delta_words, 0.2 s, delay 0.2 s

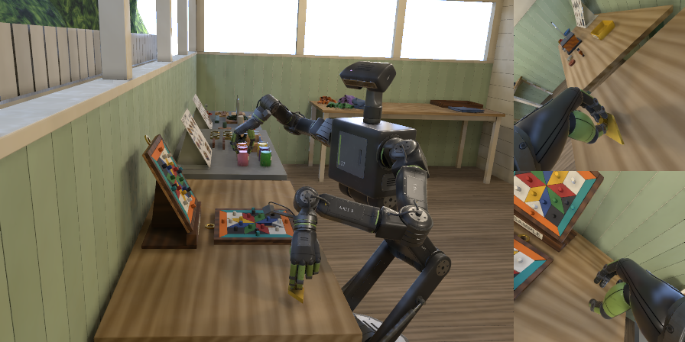R -42 442 1874, 0 100 -1, -100 0 -8, 31, tips 15 24 124, 23 70 125, 7 70 125, -10 40 66, -22 39 60. L 124 610 1084, -1 100 0, 7 0 100, 5, tips 15 -34 124, 24 -54 125, 7 -55 125, -10 -40 60, -21 -40 54. Base. Camera 666, 1 27 96, 100 -3 0

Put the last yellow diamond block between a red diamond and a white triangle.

R right 0 close 1t500500500i500499500r500500500l500500500 L left 10 up 29 away 69 tipnear 1 cw 17 close 5t501490497i498505498m500506497r499498496l500499498 B500500500
